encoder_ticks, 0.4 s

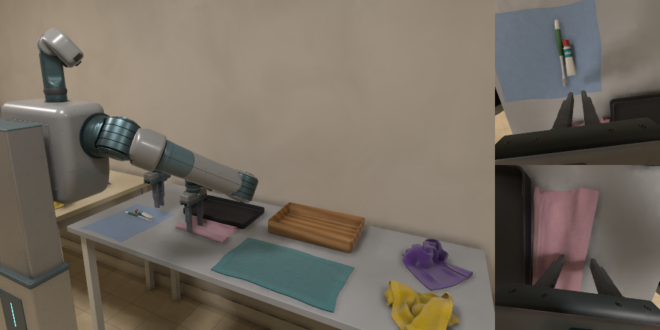R joints 56 38 -80 111 -119 88 -17, 510 -166 830, 0 0 -100, -100 3 0, 63. L joints 83 22 -108 105 -102 72 -5, 536 58 879, 0 1 -100, 100 -1 0, 20. Torso joints 797. Base. Camera -642 -1046 1532, 85 45 -28, 47 -88 1
2684,2475,1134,3309,690,3054,1858,63,2992,2299,817,3239,883,2867,1992,20,797,0,0,2048

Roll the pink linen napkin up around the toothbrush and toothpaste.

2672,2473,1129,3297,677,3040,1853,60,2992,2299,817,3239,883,2867,1991,20,797,0,0,2048
